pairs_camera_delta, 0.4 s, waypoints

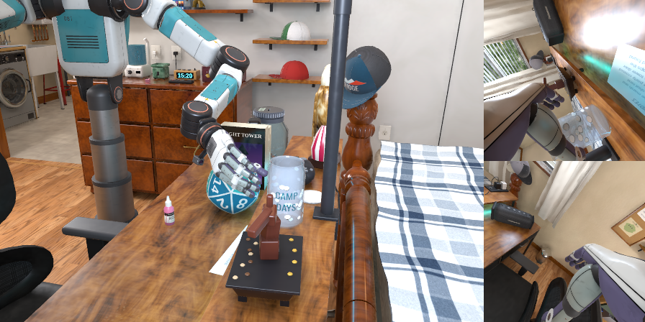R -597 -230 761, 0 94 35, -25 33 -91, 93, tips 15 -10 122, 21 103 119, 4 105 123, -13 105 119, -28 101 98. L 31 42 845, 88 47 -7, 25 -33 91, 90, tips 15 6 122, 21 -100 120, 4 -99 123, -12 -101 120, -28 -98 101. Camera 515, 0 -94 -34

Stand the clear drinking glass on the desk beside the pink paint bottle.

R: position x=+0 y=+0 z=+0 | L: position x=+46 y=+15 z=-8 rotation rx=+0.0 ry=+0.1 rz=+0.1 grip=-12 thumb thumb_x=+0 thumb_y=-6 thumb_z=+0 index index_x=+0 index_y=+4 index_z=+1 middle middle_x=+0 middle_y=+8 middle_z=+0 ring ring_x=+0 ring_y=+6 ring_z=+0 little little_x=+0 little_y=+5 little_z=+2
